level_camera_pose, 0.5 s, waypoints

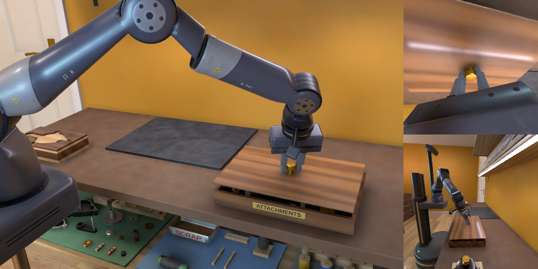R 192 439 835, 0 93 37, -100 0 1, 25. Base. Camera 515, -2 38 92, 100 6 0
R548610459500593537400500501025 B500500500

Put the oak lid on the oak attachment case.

R548611458500592539400500501016
